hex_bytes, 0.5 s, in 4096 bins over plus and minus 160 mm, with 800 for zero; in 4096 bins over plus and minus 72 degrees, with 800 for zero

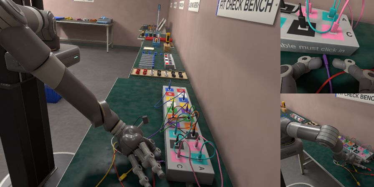R 100 516 595, 81 55 -20, -13 -16 -98, 23, tips 0 -24 158, 30 125 157, 0 22 160, -30 125 157. Base. Camera 1280, 2 39 92, 100 -6 0

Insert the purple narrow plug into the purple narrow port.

7E47F8812800800800E888008417FC8008008008007BA800800800800800800800
